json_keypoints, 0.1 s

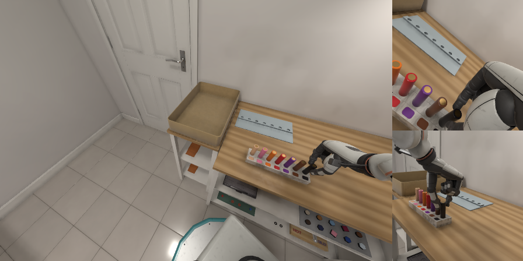R 529 54 91, 3 1 -100, 89 45 3, 12, tips 21 43 177, 22 89 178, 9 63 90, -15 60 80, -31 59 73. Base. Camera -5 213 611, 46 48 -75, 72 -70 0
{"arm": {"points": [525.4, 52.2, 210.9, 514.4, 46.7, 90.5, 542.7, 60.8, 91.4], "thumb": [21.2, 43.4, 176.5], "index": [21.6, 89.3, 178.5], "middle": [9.3, 63.3, 90.3], "ring": [-14.6, 60.3, 80.4], "little": [-31.0, 58.7, 72.8]}, "base": [0.0, 0.0, 0.000]}

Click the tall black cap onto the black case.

{"arm": {"points": [525.2, 51.9, 216.4, 512.5, 45.5, 95.9, 544.2, 61.3, 96.9], "thumb": [21.2, 38.4, 176.5], "index": [21.6, 94.3, 178.5], "middle": [9.3, 59.3, 97.3], "ring": [-14.6, 58.4, 89.4], "little": [-31.1, 58.2, 76.1]}, "base": [0.0, -0.1, 0.000]}
